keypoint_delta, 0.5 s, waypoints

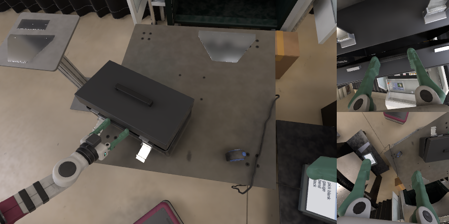R 185 227 -29, 0 100 0, -58 0 82, 100. L -245 626 194, 43 49 76, -87 0 49, 69. Camera 799, -8 93 37, 100 9 0

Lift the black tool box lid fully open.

R500500500 L516426527498526482485525490
